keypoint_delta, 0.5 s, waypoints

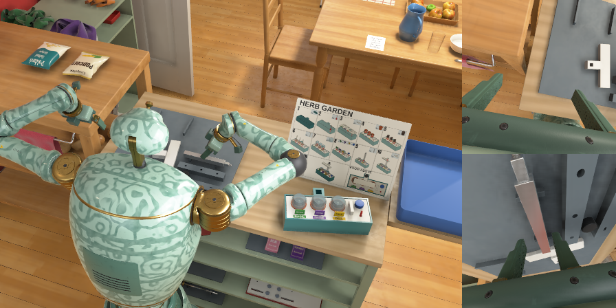R -74 1324 1304, -48 87 15, -31 -1 -95, 42. L -499 1164 1286, 14 90 41, 95 -1 -31, 110. Base. Camera 1391, 1 72 70, 100 -2 0

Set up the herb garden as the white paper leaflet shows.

R498534495502500503501502503 L500500500
